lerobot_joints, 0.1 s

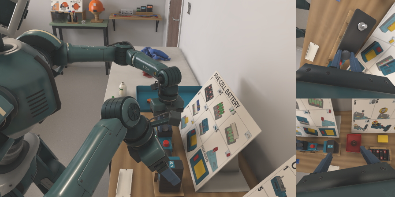R joints 76 58 -64 125 -112 85 48, 473 -200 1077, 52 13 -84, 26 -97 0, 88. L joints 84 21 -83 83 -96 94 165, 506 72 983, 0 0 -100, 97 25 0, 26. Torso joints 429. Base. Camera 390 -604 1511, 6 86 -51, 100 -5 4
{"right_j1.pos": 76.3, "right_j2.pos": 57.9, "right_j3.pos": -63.9, "right_j4.pos": 124.7, "right_j5.pos": -112.4, "right_j6.pos": 84.7, "right_j7.pos": 48.1, "right_grip.pos": 80, "left_j1.pos": 83.9, "left_j2.pos": 21.5, "left_j3.pos": -83.5, "left_j4.pos": 83.1, "left_j5.pos": -96.1, "left_j6.pos": 93.7, "left_j7.pos": 165.4, "left_grip.pos": 24, "t1.pos": 428.5, "forward.pos": 0.0, "left.pos": 0.0, "turn_left.pos": 0.0}

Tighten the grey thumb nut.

{"right_j1.pos": 76.3, "right_j2.pos": 57.9, "right_j3.pos": -63.9, "right_j4.pos": 124.7, "right_j5.pos": -112.4, "right_j6.pos": 84.7, "right_j7.pos": 48.1, "right_grip.pos": 80, "left_j1.pos": 84.2, "left_j2.pos": 21.5, "left_j3.pos": -83.8, "left_j4.pos": 83.2, "left_j5.pos": -95.9, "left_j6.pos": 93.5, "left_j7.pos": 152.9, "left_grip.pos": 0, "t1.pos": 428.5, "forward.pos": 0.0, "left.pos": 0.0, "turn_left.pos": 0.0}
